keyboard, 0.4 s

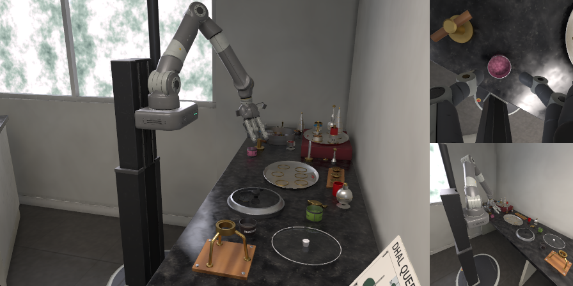R 190 493 1767, 17 98 1, 26 -3 -97, 58, tips 0 -42 176, 30 122 159, 0 40 178, -30 122 159. Base. Camera 604, 0 29 96, 100 1 0

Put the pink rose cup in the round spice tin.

> f20 z4 thumb 0 -2 0 middle 0 2 0
